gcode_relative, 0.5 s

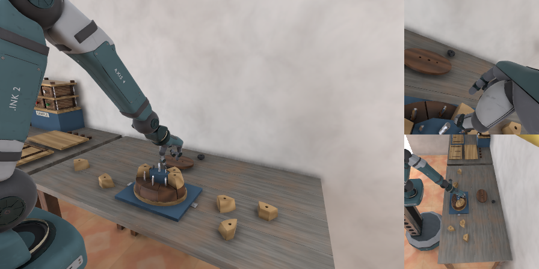R 545 -67 147, 16 17 -97, 89 -45 7, 28, tips 15 17 124, 15 77 125, 7 43 70. Base. Camera -93 -431 514, 88 33 -34, 36 -93 3

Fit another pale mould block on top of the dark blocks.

G91 G1 X0.0 Y0.5 Z6.3 A0.0 B0.0 C0.0 S30.7
M100 (thumb) 0.0 -5.7 0.0
M100 (index) 0.0 5.5 0.0
M100 (middle) 0.0 -0.2 2.3
